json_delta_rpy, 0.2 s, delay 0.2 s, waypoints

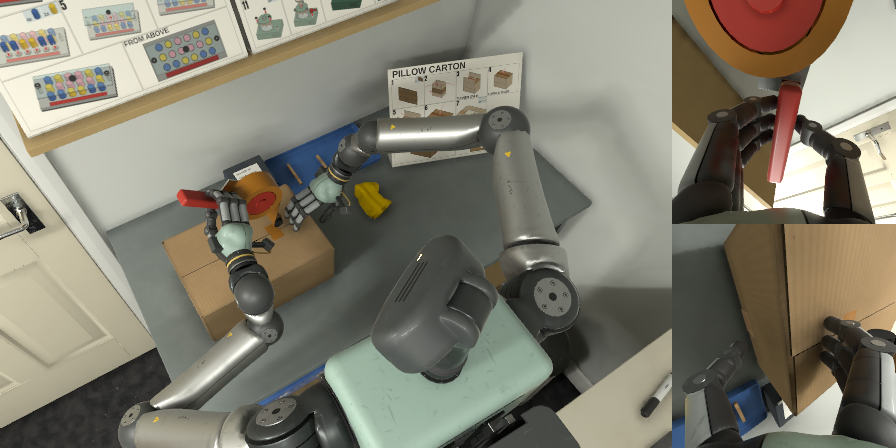R 605 -53 133, -1 56 -83, -4 83 56, 87, tips 0 -54 145, 23 52 147, 0 52 147, -23 52 147. L 597 164 357, 100 -6 3, 6 63 -78, 16, tips 0 18 144, 23 -14 145, 0 -16 145, -23 -17 146. Camera -100 259 1258, 49 -27 -83, -48 -88 1

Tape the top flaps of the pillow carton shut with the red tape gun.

{"right": {"position": {"x": 0.0, "y": -2.8, "z": -7.9}, "rotation": {"roll": -1.4, "pitch": 0.2, "yaw": -0.2}, "grip": 0.58, "thumb": {"thumb_x": 0.0, "thumb_y": -0.3, "thumb_z": -0.1}, "index": {"index_x": 0.0, "index_y": -9.7, "index_z": 0.9}, "middle": {"middle_x": 0.0, "middle_y": -8.7, "middle_z": 0.2}, "ring": {"ring_x": 0.0, "ring_y": -5.6, "ring_z": 0.8}}, "left": {"position": {"x": 0.3, "y": -0.7, "z": -18.4}, "rotation": {"roll": 0.9, "pitch": 3.5, "yaw": 1.0}, "grip": 0.01, "thumb": {"thumb_x": 0.0, "thumb_y": -21.8, "thumb_z": -10.0}, "index": {"index_x": 0.0, "index_y": 9.0, "index_z": -3.3}, "middle": {"middle_x": 0.0, "middle_y": 9.6, "middle_z": -3.4}, "ring": {"ring_x": 0.0, "ring_y": 14.5, "ring_z": -5.7}}}
